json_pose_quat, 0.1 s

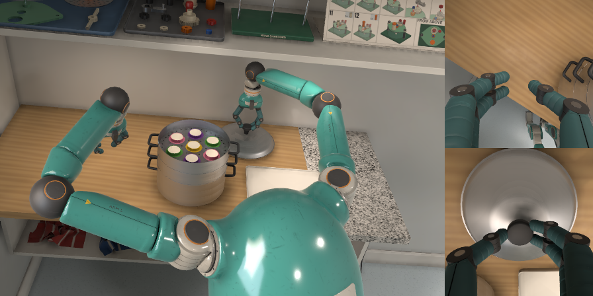R 634 -307 85, 0 -1 -100, -46 -89 1, 28, tips 0 -23 145, 12 22 146, -12 22 147. L 527 280 238, 42 0 -91, -1 -100 0, 26, tips 0 22 146, 12 -21 147, -12 -21 147. Base. Camera -539 596 1097, 65 -45 -61, -50 -86 10
{"right": {"position": [0.634, -0.307, 0.085], "rotation": [0.004, 0.971, -0.239, -0.001], "gripper": 0.028, "thumb": [0.000, -0.023, 0.145], "index": [0.012, 0.022, 0.146], "middle": [-0.012, 0.022, 0.147]}, "left": {"position": [0.527, 0.280, 0.238], "rotation": [0.002, 0.977, -0.003, 0.215], "gripper": 0.026, "thumb": [0.000, 0.022, 0.146], "index": [0.012, -0.021, 0.147], "middle": [-0.012, -0.021, 0.147]}, "base": [0.000, 0.000, 0.000]}

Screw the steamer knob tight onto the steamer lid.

{"right": {"rotation": [0.007, 0.947, -0.321, -0.001], "gripper": 0.012, "thumb": [0.000, -0.009, 0.140], "index": [0.012, 0.011, 0.142], "middle": [-0.012, 0.009, 0.142]}, "left": {"middle": [-0.012, -0.022, 0.147]}}
